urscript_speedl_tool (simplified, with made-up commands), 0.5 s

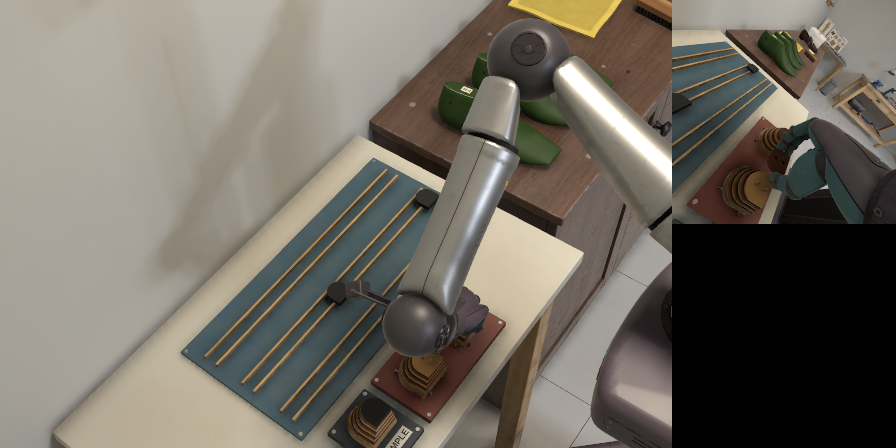R 88 1122 678, 1 100 3, 54 -3 84, 31, tips 15 24 124, 24 70 126, 6 69 125, -10 42 56, -22 41 51. Base. Camera 1211, -5 78 62, 100 6 0

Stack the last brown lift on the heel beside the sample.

speedl(in_tool([0.004, -0.036, -0.001, 0.00, 0.00, 0.02]), a=5)
rq_move(212)
set_thumb([0.000, 0.000, 0.000])
set_index([0.000, 0.000, 0.000])
set_middle([0.000, 0.000, 0.000])
set_ring([0.000, 0.000, 0.000])
set_little([0.000, 0.000, 0.000])
set_base([0.000, 0.000, 0.000])
